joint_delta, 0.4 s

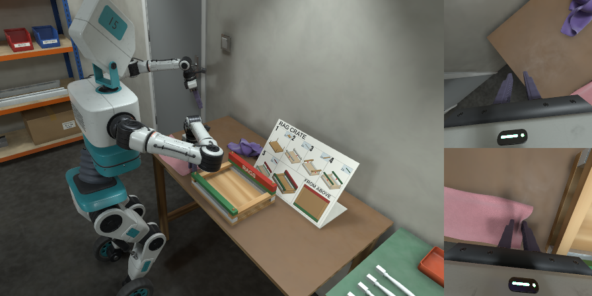R joints 77 51 -88 125 -101 85 -107, 355 -177 14, 0 4 -100, 2 -100 -4, 22. L joints 91 33 -82 75 85 -81 13, 623 172 139, 27 -15 -95, -49 -87 0, 30. Torso joints 305. Base. Camera -269 -1211 941, 51 66 -56, 81 -59 4

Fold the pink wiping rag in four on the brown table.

R499497500501498500504484 L500499500499500500499500 B500500500
